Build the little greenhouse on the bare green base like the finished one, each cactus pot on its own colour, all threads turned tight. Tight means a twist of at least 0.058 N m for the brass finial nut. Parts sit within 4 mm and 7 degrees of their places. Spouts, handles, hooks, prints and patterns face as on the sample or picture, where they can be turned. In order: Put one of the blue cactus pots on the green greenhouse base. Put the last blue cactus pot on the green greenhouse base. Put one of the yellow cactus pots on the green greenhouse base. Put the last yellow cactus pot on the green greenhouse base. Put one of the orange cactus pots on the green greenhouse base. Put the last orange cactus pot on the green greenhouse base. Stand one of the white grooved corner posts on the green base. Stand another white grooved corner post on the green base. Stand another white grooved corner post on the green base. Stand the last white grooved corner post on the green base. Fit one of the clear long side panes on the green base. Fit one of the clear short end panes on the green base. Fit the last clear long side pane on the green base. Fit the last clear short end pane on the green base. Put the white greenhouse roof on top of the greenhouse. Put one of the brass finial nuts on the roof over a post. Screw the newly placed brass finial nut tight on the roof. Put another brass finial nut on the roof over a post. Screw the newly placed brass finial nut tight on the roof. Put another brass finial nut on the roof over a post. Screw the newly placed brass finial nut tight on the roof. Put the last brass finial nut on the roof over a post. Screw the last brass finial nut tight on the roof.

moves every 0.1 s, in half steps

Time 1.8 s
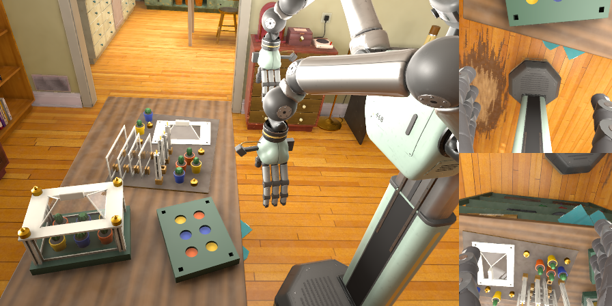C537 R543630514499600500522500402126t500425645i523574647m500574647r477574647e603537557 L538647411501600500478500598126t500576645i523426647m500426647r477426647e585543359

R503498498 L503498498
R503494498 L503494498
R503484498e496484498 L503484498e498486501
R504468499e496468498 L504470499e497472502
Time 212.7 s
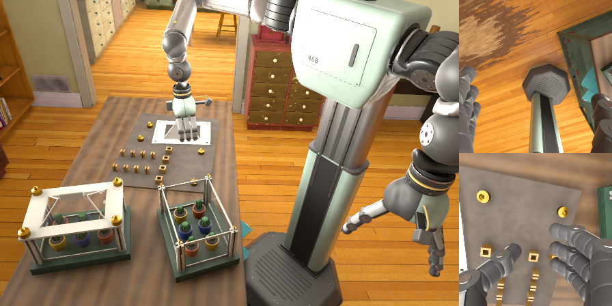C537 R477666489510599491519489403032t500474645i523524646m500524646r477524646e476566563 L584617341501600501409501541126t500576645i523426647m500426647r477426647e655531356

R481520599504506505500
R482522600504508505500
R484522599504508505500
R483522598505508506500
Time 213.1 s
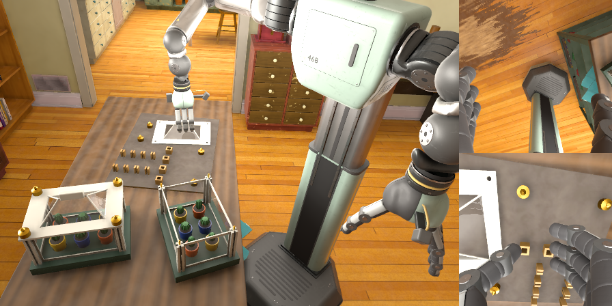C537 R471671513506600493514492401032t500474645i523524646m500524646r477524646e488569579 L584617342501600501409501541126t500576645i523426647m500426647r477426647e655531356

R483524598505508506500
R483526598504508505500e559516545
R483526595504506505500
R482526590504506505500
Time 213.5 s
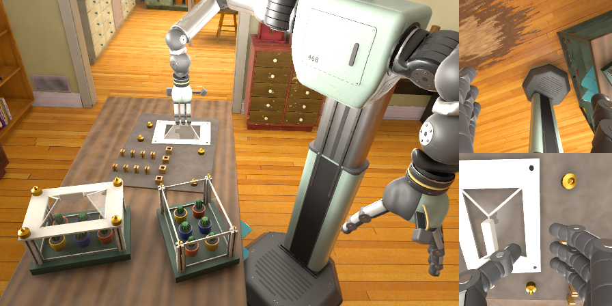C537 R467677532502600495509495401032t500474645i523524646m500524646r477524646e501572590 L584617342501600501409501541126t500576645i523426647m500426647r477426647e654530356

R486526582504506505500
R488524568504506505500
R491522556
R494520541502504503500
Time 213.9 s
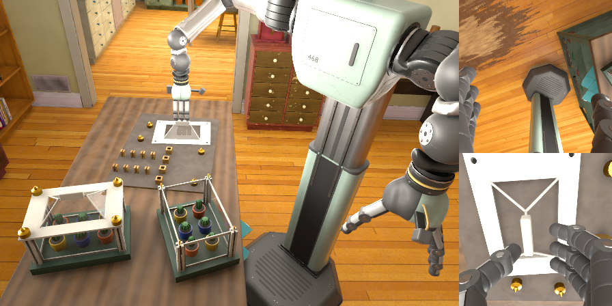C537 R464683549499600498505498400032t500474645i523524646m500524646r477524646e508572595 L584617342501600501409501541126t500576645i523426647m500426647r477426647e654530356

R497518522
R500514510
hold
R502500499
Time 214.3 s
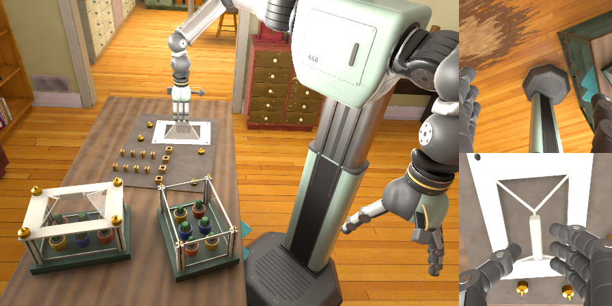C537 R463686551499600499504499400032t500474645i523524646m500524646r477524646e508572595 L584617342501600501409501541126t500576645i523426647m500426647r477426647e654530356

hold
hold
R503498500
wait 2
R503498498
hold
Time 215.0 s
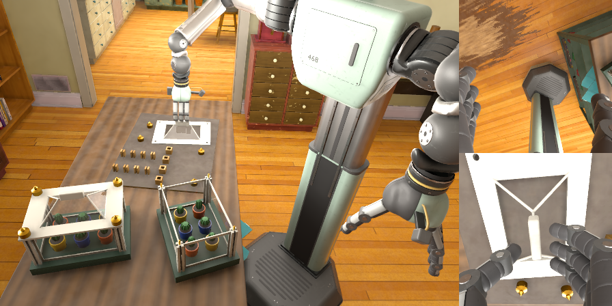C537 R464686550499600499504499400032t500474645i523524646m500524646r477524646e508572595 L584617342501600501409501541126t500576645i523426647m500426647r477426647e654530356

hold
hold
R502508503
R502518503502500499500
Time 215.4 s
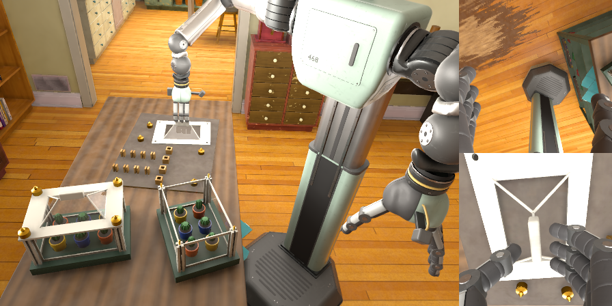C537 R464687550499600499504499400032t500474645i523524646m500524646r477524646e507572594 L584617342501600501409501541126t500576645i523426647m500426647r477426647e654530356

R504524502
R503526500t500502500i500499500m500499500r500499500e473488485
R503520500t500501500i500501500m500499500r500500501e476486486
R503512500t500507498i500497499m500497499r500497499e484494490
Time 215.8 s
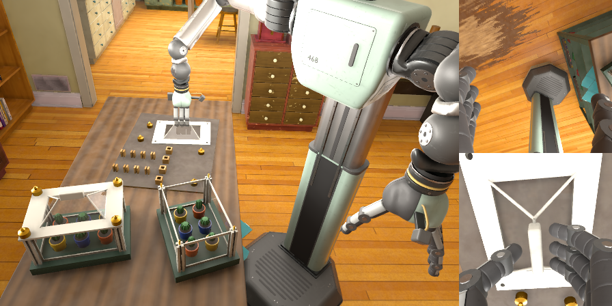C537 R464692550500600499504499400031t500475645i523524646m500523646r477524647e502570591 L584617342501600501409501541126t500576645i523426647m500426647r477426647e654531356

R500504500t500501500i500499500m500499500r500499500e495500497
Rt500502499i500500501r500498499e496498498
Rt500508498i500497500m500496499r500495499
Rt500500501i500500501m500499500r500499500
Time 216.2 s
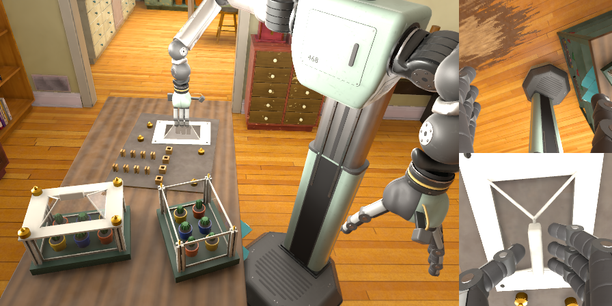C537 R464693550499600499504499400023t500480644i523522646m500521646r477520646e502570591 L584617342501600501409501541126t500576645i523426647m500426647r477426647e654531356

Rt500502501i500496500m500497501r500497501
Rt500502501i500496500m500497501r500497501
Ri500495500m500496501
Rt500504500i500495500m500495500r500495500
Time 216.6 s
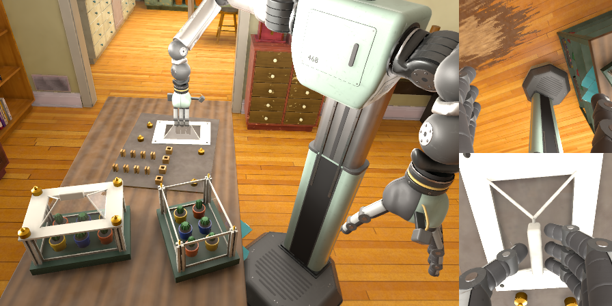C537 R464693550499600499504499400018t500482645i523518647m500518647r477517647e502570591 L584617342501600501409501541126t500576645i523426647m500426647r477426647e654531356

Rt500504500i500495500m500494500r500495500
Rt500504501i500495500m500494500r500495500
Rt500504500i500495500m500494500r500495500
Rt500499500i500495500m500499500r500500499
Rt500505498i500498499m500496498r500497499
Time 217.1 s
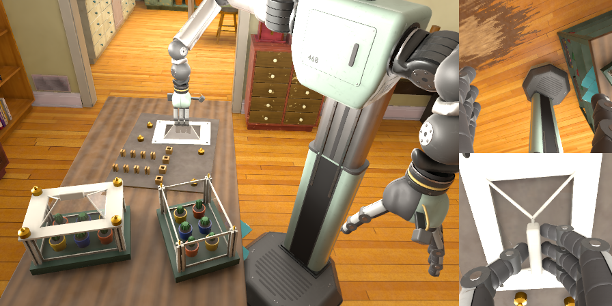C537 R464693550499600499504499400012t500484645i523513647m500513648r477514647e502570591 L584617341501600501409501541126t500576645i523426647m500426647r477426647e654531356

Rt500514494i500494497m500492496r500493497
Rt500523489i500490496m500488495r500488496
Rt500523488i500489495m500487495r500488495
R503498500r500488495
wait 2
R503482500
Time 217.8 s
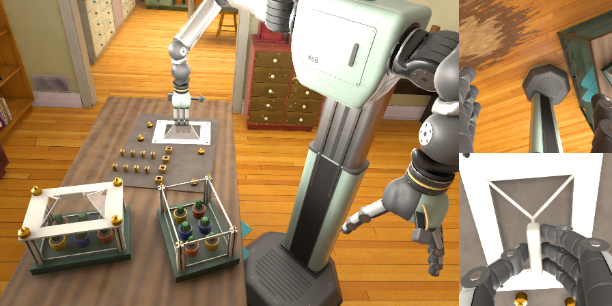C537 R464692550499600499504499400008t500486644i523513646m500512647r477512646e502570591 L584617342501600501409501541126t500576645i523426647m500426647r477426647e654531356

R503464498501498502500
R504444486501490502500
R509430470498480501500
R512432447498472501500
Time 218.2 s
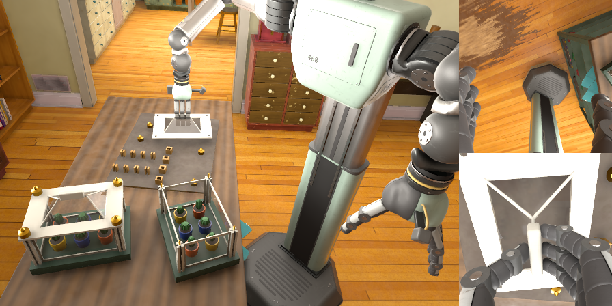C537 R465680546498600499514499401008t500487644i523513646m500512647r477512646e506568594 L584616342501600500409501541126t500576645i523426647m500426647r477426647e654531356

R516442429500468503500
R517452418498466504500
R518458417497466505500e474504483
R520462416498466507500e466508476
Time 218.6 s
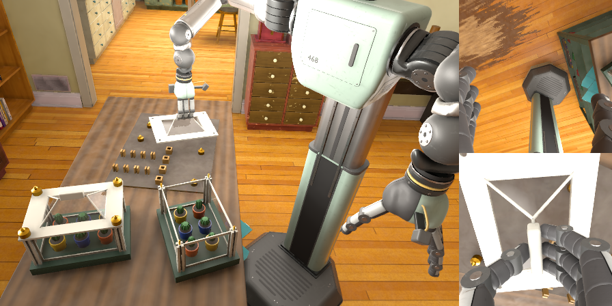C537 R468670528495600497539499408008t500487644i523513646m500512647r477512646e502568591 L584617341501600501409501541126t500576645i523426647m500426647r477426647e654531356

R519464414496466508500
R519468414495468507500
R519470414494468505500
R519470414494466505500
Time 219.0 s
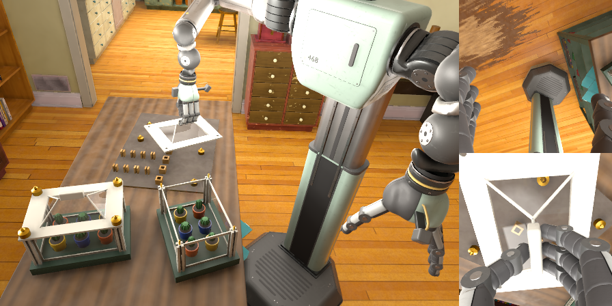C537 R472664509492599492560498420008t500487644i523513646m500512647r477512646e493569584 L584617342501600500409501541126t500576645i523426647m500426647r477426647e654531356

R519470414494466505500
R519472411495466504500
R519474411497466502500
R519474411498466501500
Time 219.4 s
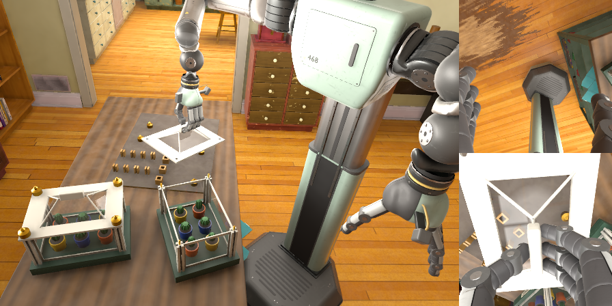C537 R476659490492599487579498439008t500487644i523513646m500512647r477512646e481568571 L584617342501600500409501541126t500576645i523426647m500426647r477426647e654531356

R519476411497466500500e446486415
R518476410499466498500
R518476410502466499500
R519478411503466500500
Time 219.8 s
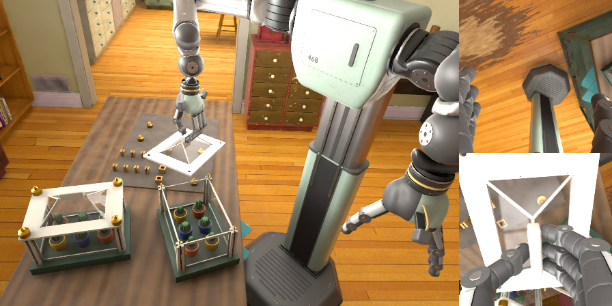C537 R480654469496599486592498461008t500487644i523513646m500513647r477512646e470565551 L584617341501600500409501541126t500576645i523426647m500426647r477426647e654531356

R519480411504466499500
R521480410506468498500e474470386
R519482411506468498500e486458379
R519482411507466499500e496452376
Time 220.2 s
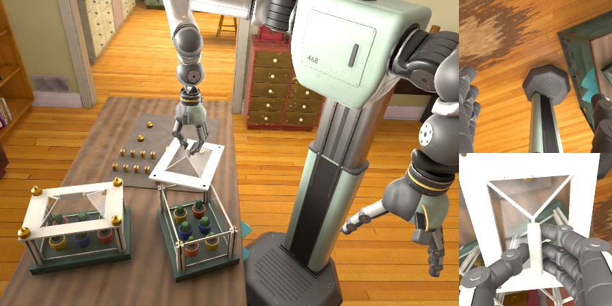C537 R483651452500599490598498482008t500487644i523513646m500513647r477512646e465559527 L584617341501600500409501541126t500576645i523426647m500426647r477426647e655531356

R518484412507466499500e506456378
R518484410506468501500e514466382
R516488411506468501500
R518490412506466501500
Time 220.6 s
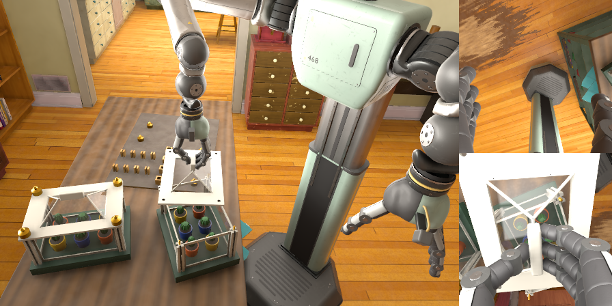C537 R488648429502600497599498511008t500487644i523513646m500513647r477512646e467551501 L584617341501600501409501541126t500576645i523426647m500426647r477426647e655531356

R517492415504468499500e536484393
R518496422503470500500e540476405
R514502433501474502500e536486423
R510512454500480500500e528502442
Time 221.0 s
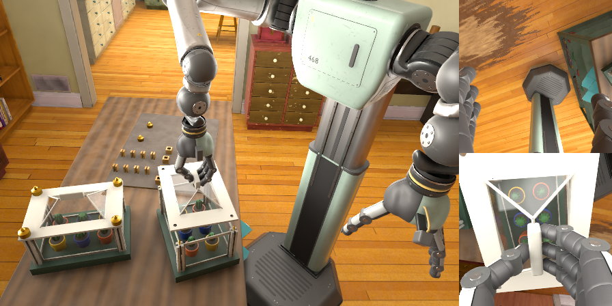C537 R491649413502600500595498532008t500487644i523513646m500513647r477512646e475548481 L585617341501600501409501541126t500576645i523426647m500426647r477426647e655531356

R506520472499486498500
R501520489
R500516500498498501500
hold
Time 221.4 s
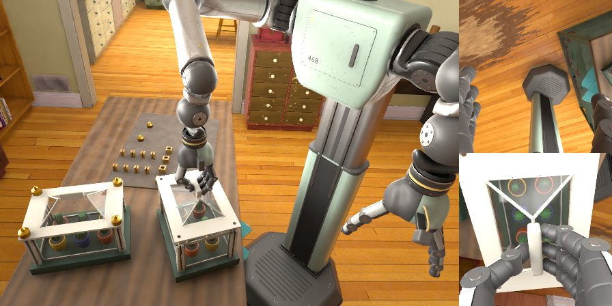C537 R491653410503600500593498536008t500487644i523513646m500513647r477512646e477550476 L584617341501600501409501541126t500576645i523426647m500426647r477426647e655531356

hold
R502496503500500500500
hold
R500498503t500521490i500488495m500486494
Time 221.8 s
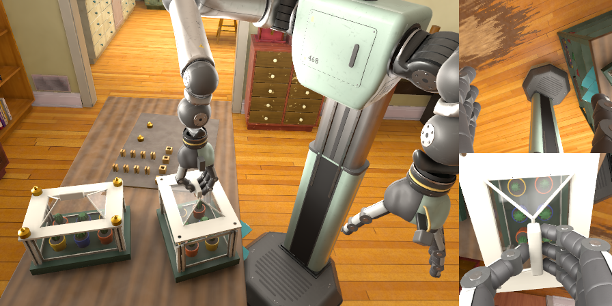C537 R492653410502600500593498536008t500487644i523513646m500513647r477512646e477550476 L585617341501600501409501541126t500576645i523426647m500426647r477426647e655531356

hold
R498500504500500497500
R498502504502500496500
R498504504502498496500
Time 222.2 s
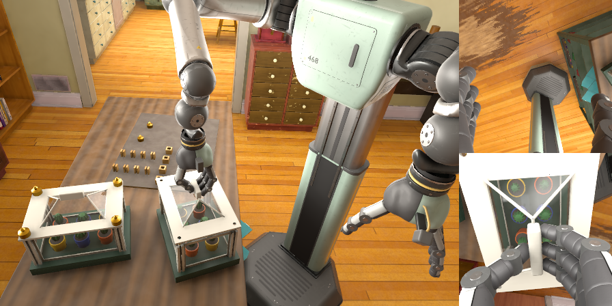C537 R491654410504600501593495537008t500487644i523513646m500512647r477512646e477551476 L584617341501600501409501541126t500576645i523426647m500426647r477426647e655531356

R498506504
R500508503499500498500
R500510503
R501508504
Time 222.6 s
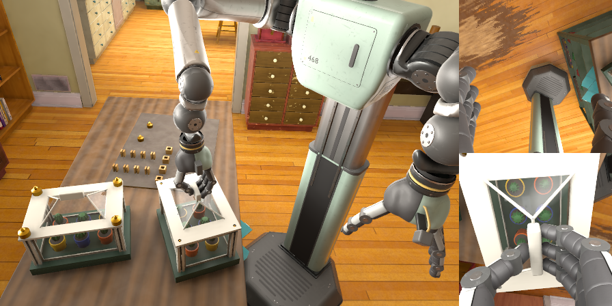C537 R491657410506600501593494537008t500487644i523513646m500512647r477512646e477552476 L584617341501600501409501541126t500576645i523426647m500426647r477426647e655531356

R501508504
R501510504
R500510503
R500506503
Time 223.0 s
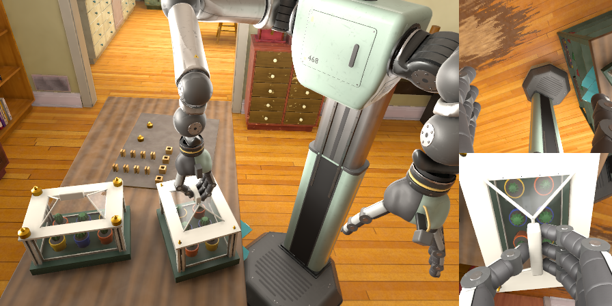C537 R491659410506600501593494537008t500487644i523513646m500512647r477512646e477554476 L584617341501600501409501541126t500576645i523426647m500426647r477426647e655531356

R500502503
hold
hold
R500498503
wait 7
R501500504500502500500t500515494i500491497m500490496r500492497
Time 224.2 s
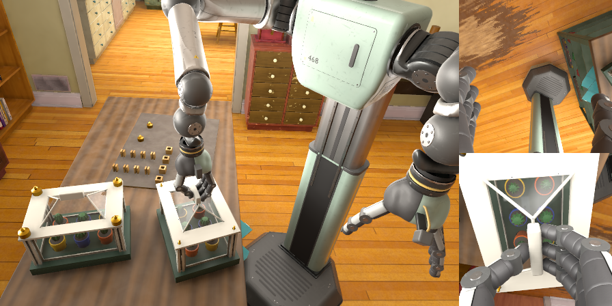C537 R491659410505600501593495537008t500487644i523513646m500512647r477512646e477554475 L584617341501600501409501541126t500576645i523426647m500426647r477426647e655531356

Rt500504498i500497499m500497499r500497499
Rt500499500i500501500m500501500r500501500
R501502504500498500500
Ri500501500m500501500r500501500
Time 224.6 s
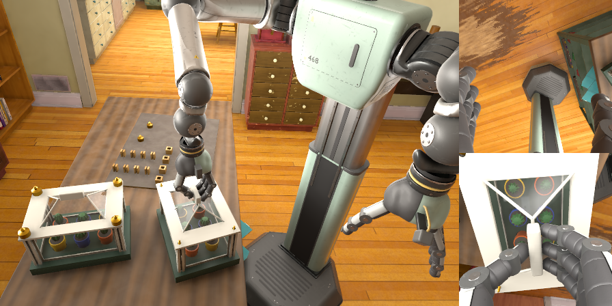C537 R491659410505600501593495537012t500485645i523514647m500514647r477514647e477554475 L584617341501600501409501541126t500576645i523426647m500426647r477426647e655531356

Rt500499500i500501500m500501500r500501500
Rt500497500i500504500m500503500r500503500
Rt500492500i500507500m500508500r500507500
Rt500489500i500509500m500509500r500509500
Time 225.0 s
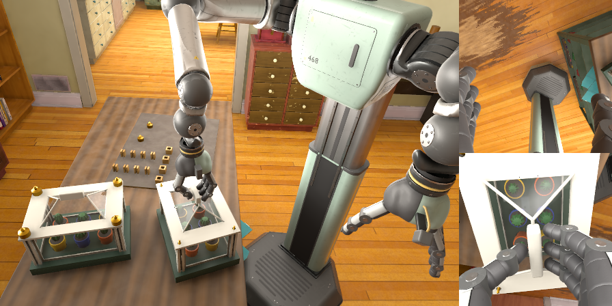C537 R491660410505600501593495537018t500482645i523518647m500517647r477517647e477555475 L584617341501600501409501541126t500576645i523426647m500426647r477426647e655531356

Rt500492500i500506500
Rt500496500
R499496506
Ri500501500
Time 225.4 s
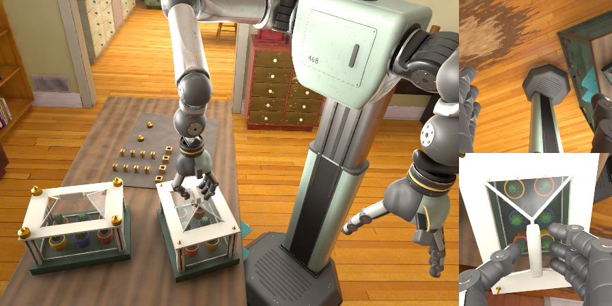C537 R491659410505600501593495537032t500475645i523523647m500524647r477524647e477554476 L584617341501600501409501541126t500576645i523426647m500426647r477426647e655531356

hold
hold
R500484503
R499466506
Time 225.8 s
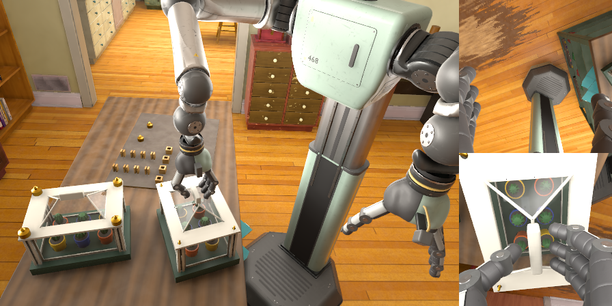C537 R491658410505600501593495537032t500475645i523524647m500524647r477524647e476554476 L584617341501600501409501541126t500576645i523426647m500426647r477426647e655531356

R500444513500498500500
R498436527500494500500
R495456558498490501500
R490492587498488501500t500498500i500501500m500502500r500502500
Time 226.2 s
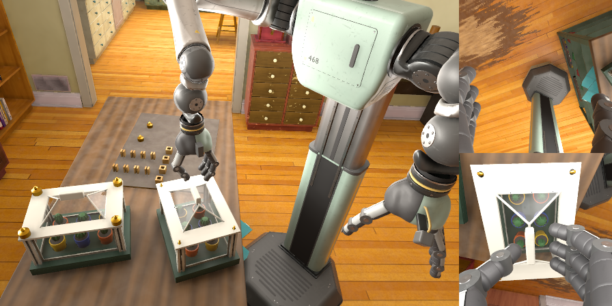C537 R490647419504600501591496542032t500475645i523524647m500524647r477524647e474547483 L585617341501600501409501541126t500576645i523426647m500426647r477426647e655531356

R488520598500488500500i500502500
R489536595500488500500e477510564
R491546591501488502500
R492550587501488502500
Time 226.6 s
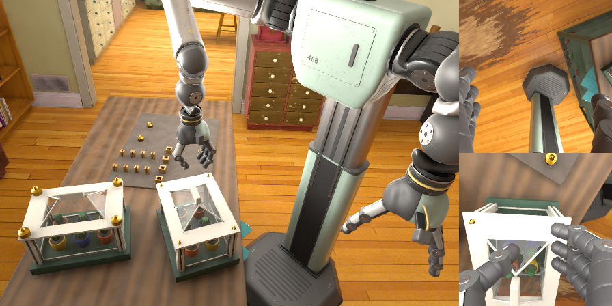C537 R487654436504600501587497549035t500473645i523526647m500526647r477526647e468548499 L584617341501600501409501541126t500576645i523426647m500426647r477426647e655531356

R493554585500488500500
R493558582498488501500
R495564581498488501500e487552564
R492568577498488501500e490556564
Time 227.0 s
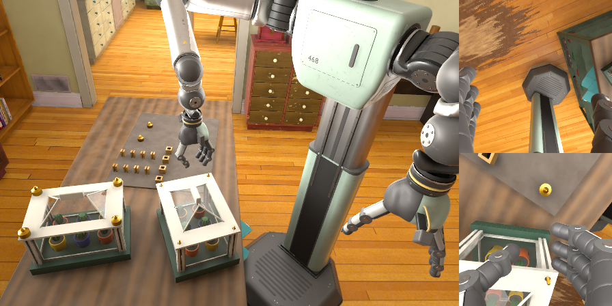C537 R486669456503600500582498558036t500473645i523526647m500526647r477526647e465557513 L585617341501600501409501541126t500576645i523426647m500426647r477426647e655531356

R492570570498488501500e495558558
R494570561498488501500e499558547 Le494496499
R497570548501490502500e501552530
R497562535501492502500e501538517
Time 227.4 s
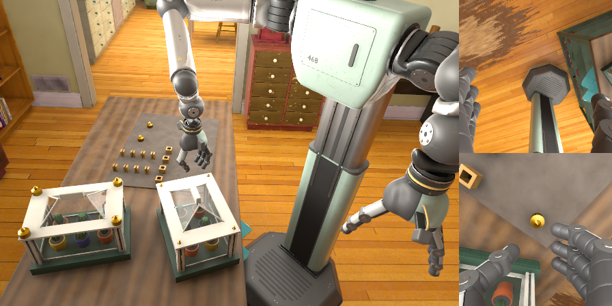C537 R484685467502600501577498564036t500473645i523526647m500526647r477526647e464569524 L584617342501600501409501541126t500576645i523426647m500426647r477426647e655531356

R500554520498494501500
R502544509498496501500
R502532503e503532498
R500518500e502524503
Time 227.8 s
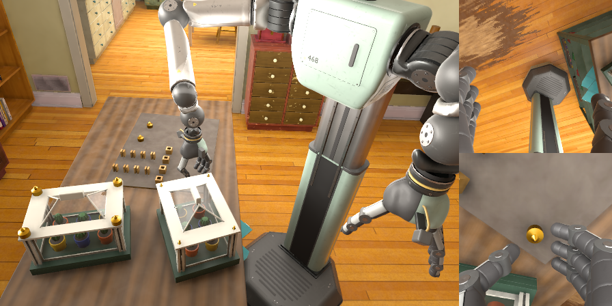C537 R484694469501600500575499566036t500473645i523526647m500526647r477526647e465575525 L584617341501600501409501541126t500576645i523426647m500426647r477426647e655530356

R500508503e503516500
hold
hold
hold
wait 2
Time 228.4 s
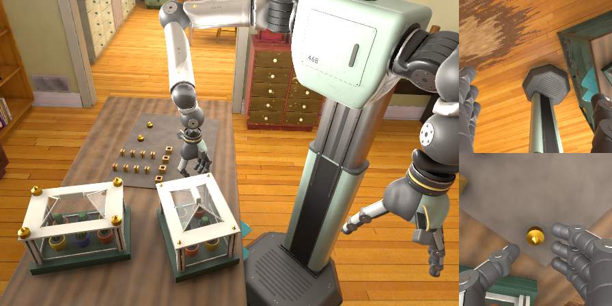C537 R484694469501600500575499566036t500473645i523526647m500526647r477526647e465577525 L584617341501600501409501541126t500576645i523426647m500426647r477426647e655530356

R503500500
hold
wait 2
R500512500
R502524499500498500500
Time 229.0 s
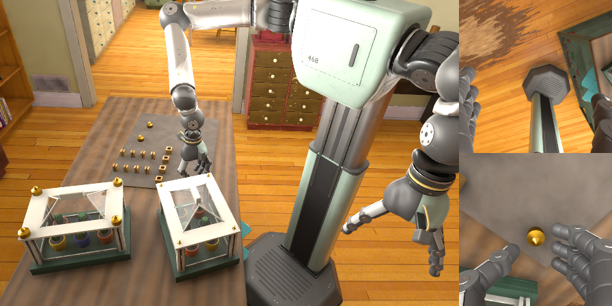C537 R484696469501600500575499566036t500473645i523526647m500526647r477526647e465578525 L584617341501600501409501541126t500576645i523426647m500426647r477426647e655530356

R502532499
R500534500t500502500i500498500m500498500r500498500
R501530502m500497499
R500518503t500507498i500496499m500495499r500496499
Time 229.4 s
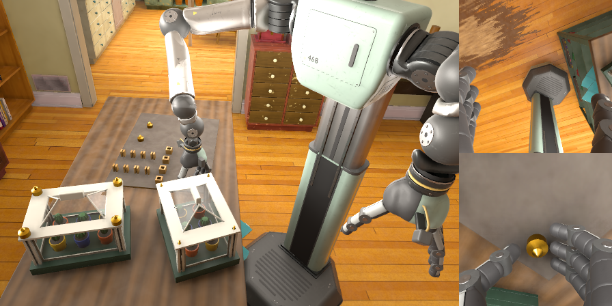C537 R484703468501600500575499567032t500474645i523524647m500524647r477524647e466582522 L584617341501600501409501541126t500576645i523426647m500426647r477426647e655530356

R502508503t500501500i500499500m500498500r500499500
Rm500501500
Rm500501500
Rt500500501i500499500m500498500r500498500
Rt500504500i500495500m500495500r500495500
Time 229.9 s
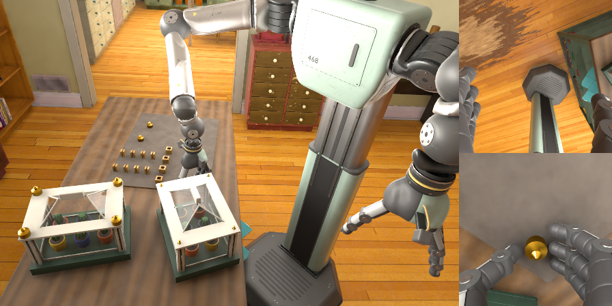C537 R484704468501600500575499567030t500476645i523524647m500523647r477523647e466583522 L584617341501600501409501541126t500576645i523426647m500426647r477426647e655531356

Rr500495500
Rt500505500i500495500m500495500r500495500
Rt500505500i500495500m500496500r500496500
Rt500503499i500499499m500498499r500499499
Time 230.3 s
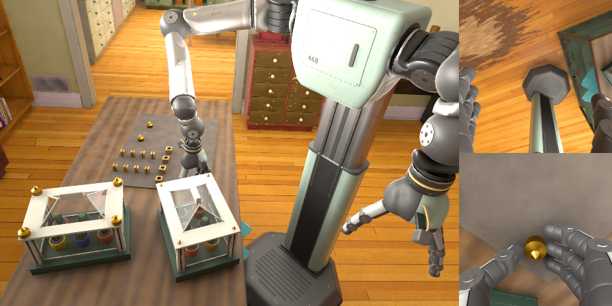C537 R484704468501600500575499567023t500479645i523518647m500519647r477517647e466583522 L584617341501600501409501541126t500576645i523426647m500426647r477426647e655530356

Rt500508497i500497499m500495498r500497499
Rt500513495i500496498m500492497r500495498
Rt500513495i500495498m500491497r500495498
Ri500495498m500488496r500495498
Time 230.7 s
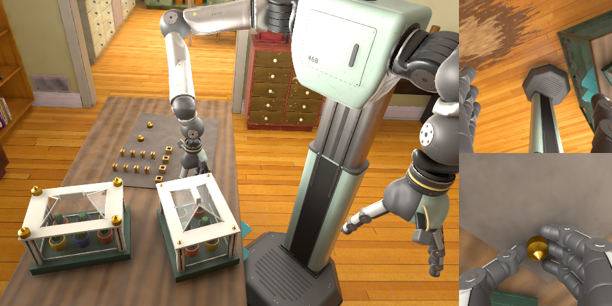C537 R484704468501600500575499567020t500483644i523514645m500521647r477513645e466583522 L584617341501600501409501541126t500576645i523426647m500426647r477426647e655531356

Rm500486496r500496499
Rt500509497i500498500
hold
R501496502m500485495
R500482503
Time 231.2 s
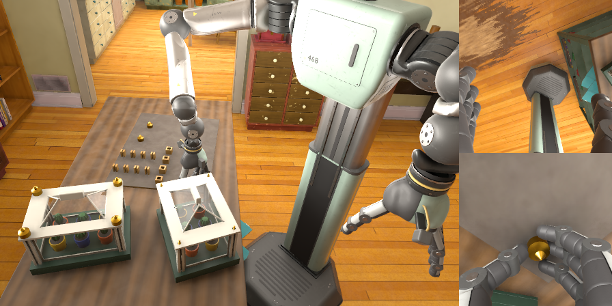C537 R484704468501600500575499567019t500484643i523511644m500521647r477509644e466583522 L584617341501600501409501541126t500576645i523426647m500426647r477426647e655530356

R499466498498498501500
R493444488500486500500
R484430477500472500500
R476422460500464500500e493448475
